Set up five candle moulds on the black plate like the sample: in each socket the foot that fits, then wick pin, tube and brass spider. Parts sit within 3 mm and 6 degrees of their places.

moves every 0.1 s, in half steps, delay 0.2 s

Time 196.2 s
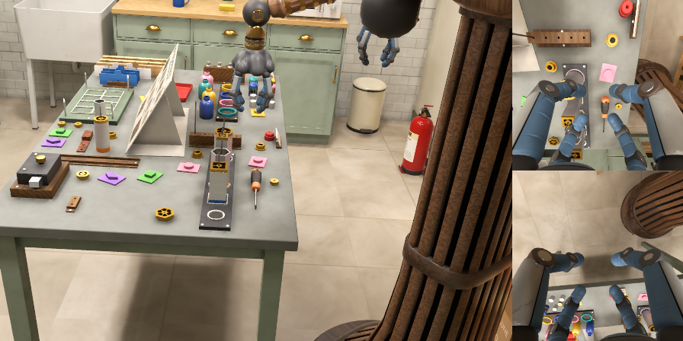C528 R612635727500600500422500438069t500455679i544500679m500544679r456500679e715577731 L506659667500600500571500570060t500540679i540500679m500460679r460500678e604553664

Li501500500r499500501
Lt500510503i516500504m500490503r484500505
Lt500532506i545500506m500468506r451500506
Lt500554503i577500495m500445503r421500494
Lt500552498i581500480m500442497r415500477
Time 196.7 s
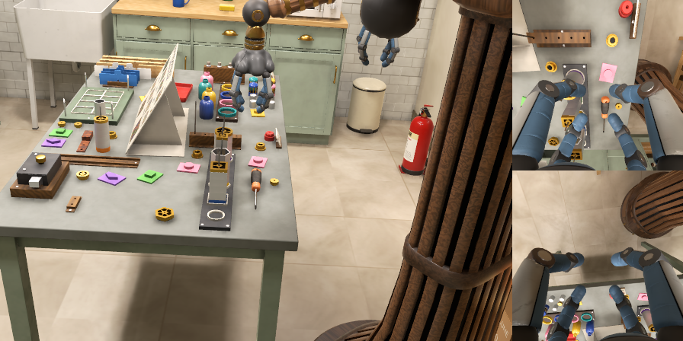C528 R612635727500600500422500438069t500455679i544500679m500544679r456500679e715577731 L506659667500600500571500570071t500546681i548500682m500455681r452500682e603553664

Lt500537494i557500478m500459493r442500475
Lt500518495i527500485
Lt500509497i515500489r489500490
Li510500492m500498499r492500493
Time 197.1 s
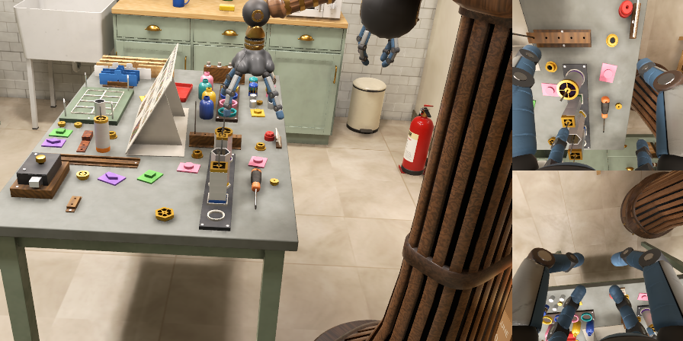C528 R612635727500600500422500438069t500455679i544500679m500544679r456500679e715577731 L506659667500600500571500570191t500605680i634500667m500394680r361500664e603553664

Lt500501500
Lr495500496
R500498500 L500502500500498500500t500494500m500503500
R497498521 L509512517500494500500t500489500m500509500
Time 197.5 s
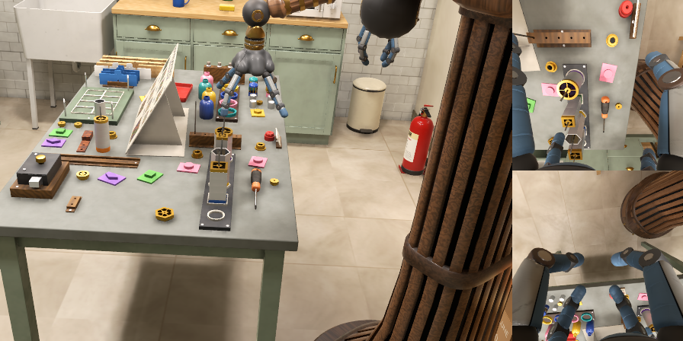C528 R612635727500600500422500438069t500455679i544500679m500544679r456500679e715577731 L506659667500600500571500570195t500610679i646500657m500390679r355500658e603553664

R493498548 L518526536500488500500t500488500m500512500
R489498573 L525538557500482500500t500490500m500512500
R488498583 L531546570500478500500t500494500m500512500e510522499
R489498573e487492508 L535550574502476500500t500495500m500512500
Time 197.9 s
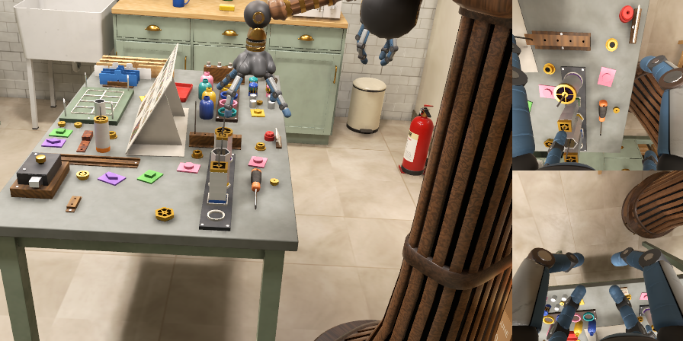C528 R610635737500600500422500438069t500455679i544500679m500544679r456500679e713577732 L509664675500600500564500577174t500597679i646500657m500403679r354500658e605557664

R491498550e489492506 L533548574502476500500t500495500m500512500
R495496523e494496503 L533548572502476500500t500494500m500512500
R498498502e496498503 L535550570502478500500t500493500m500512500
L535552570502478500500t500492500m500512500
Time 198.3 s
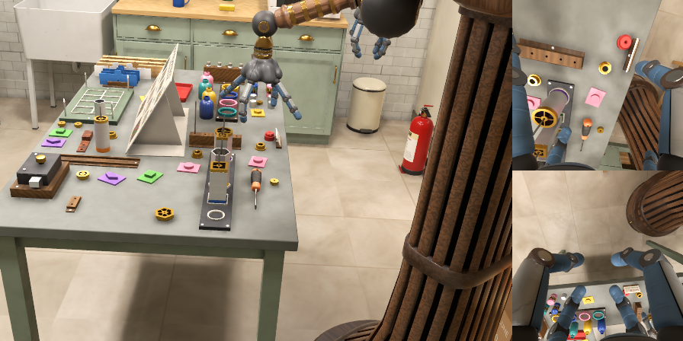C528 R609635750500600499422500438069t500455679i544500679m500544679r456500679e711575733 L515674690500600499551500586155t500590679i646500657m500416679r354500658e606562664

L533552570502478502500t500492500m500512500
L528556567502478502500t500492500m500512500
L527556561502480500500t500492500m500512500
L518552542502486500500t500491500m500512500
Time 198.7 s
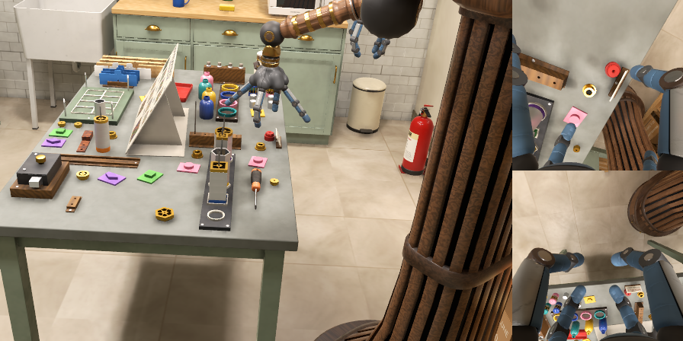C528 R609635750500600500422500438069t500455679i544500679m500544679r456500679e711575734 L523688708500600499533501594128t500580679i646500657m500432679r354500658e605571663

L511542521504492499500t500491500m500512500
L503522506t500490500m500512500e488514500
Lt500488500m500512500e490502501
Lt500488500m500512500
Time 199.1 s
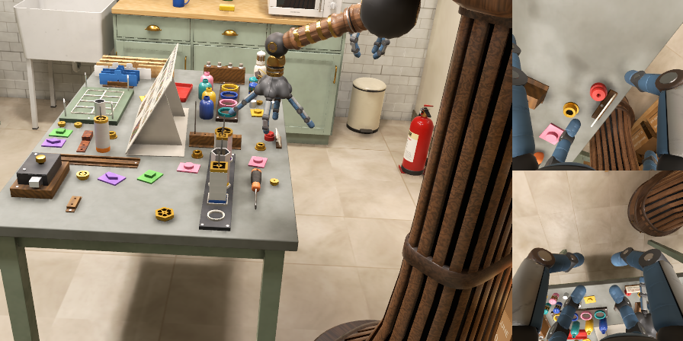C528 R608635750500600500422500438069t500455679i544500679m500544679r456500679e711575734 L526697715500600500526500597102t500568679i646500657m500446679r354500658e603578663

L499498496t500488500m500512500
Lt500487500m500512500
Lt500487500m500505500
Lt500487500m500505500
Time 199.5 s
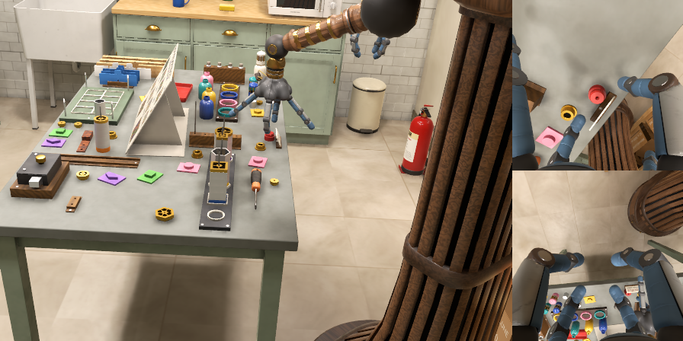C528 R609635750500600500422500438069t500455679i544500679m500544679r456500679e711574734 L526697715500600500526500597073t500553679i646500657m500460679r354500658e603577663

Lt500487500
Lt500498499i499500501m500506499r501500500
Lt500499500i499500500m500501500r500499500
Lt500498499m500501499r499500499
